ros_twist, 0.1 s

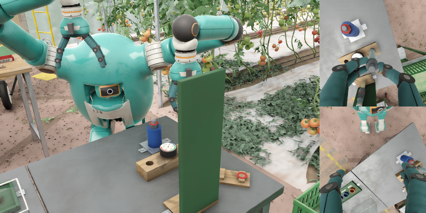R 372 -15 291, 0 0 -100, 0 100 0, 126, tips 0 -75 146, 12 74 147, -12 74 147. L 492 318 174, 0 1 -100, -17 99 0, 20, tips 0 19 145, 12 -18 147, -12 -18 146. Base. Camera 1272 258 542, -91 -2 -42, -1 100 -4

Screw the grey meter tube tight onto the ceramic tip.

right_twist: {linear: {x: 0.000, y: 0.000, z: 0.000}, angular: {x: 0.00, y: 0.00, z: 0.00}}
right_gripper: {position: 0.126}
right_thumb: {thumb_x: 0.000, thumb_y: 0.000, thumb_z: 0.000}
right_index: {index_x: 0.000, index_y: 0.000, index_z: 0.000}
right_middle: {middle_x: 0.000, middle_y: 0.000, middle_z: 0.000}
left_twist: {linear: {x: -0.005, y: -0.007, z: 0.139}, angular: {x: 0.00, y: 0.00, z: 0.00}}
left_gripper: {position: 0.005}
left_thumb: {thumb_x: 0.000, thumb_y: 0.000, thumb_z: 0.000}
left_index: {index_x: 0.000, index_y: 0.000, index_z: 0.000}
left_middle: {middle_x: 0.000, middle_y: 0.000, middle_z: 0.000}
cmd_vel: {linear: {x: 0.000, y: 0.000}, angular: {z: 0.00}}
